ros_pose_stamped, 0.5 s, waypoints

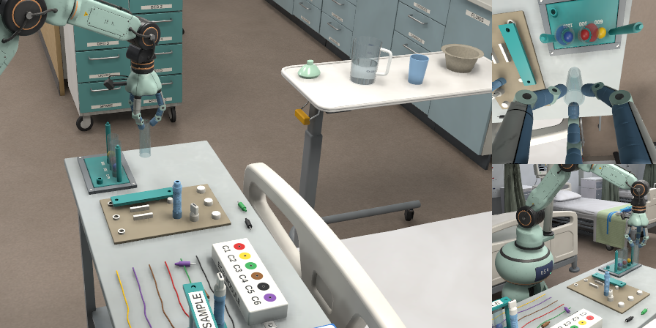R 537 107 166, 0 -1 -100, 72 70 -1, 26, tips 0 -21 146, 19 11 146, -18 10 147. Base. Camera -128 -1489 1018, 46 74 -49, 86 -51 5
pose: {position: {x: 0.5374, y: 0.1067, z: 0.1664}, orientation: {x: 0.389, y: 0.921, z: -0.005, w: 0.003}}
gripper: {position: 0.0259}
thumb: {thumb_x: 0.0000, thumb_y: -0.0207, thumb_z: 0.1463}
index: {index_x: 0.0185, index_y: 0.0106, index_z: 0.1463}
middle: {middle_x: -0.0183, middle_y: 0.0100, middle_z: 0.1467}
base: {forward: 0.0000, left: 0.0000, turn_left: 0.000}

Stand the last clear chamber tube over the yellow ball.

pose: {position: {x: 0.4821, y: 0.1883, z: 0.1638}, orientation: {x: 0.392, y: 0.920, z: -0.001, w: 0.003}}
gripper: {position: 0.0114}
thumb: {thumb_x: 0.0000, thumb_y: -0.0114, thumb_z: 0.1423}
index: {index_x: 0.0047, index_y: 0.0040, index_z: 0.1401}
middle: {middle_x: -0.0042, middle_y: 0.0029, middle_z: 0.1397}
base: {forward: -0.0001, left: 0.0000, turn_left: 0.000}
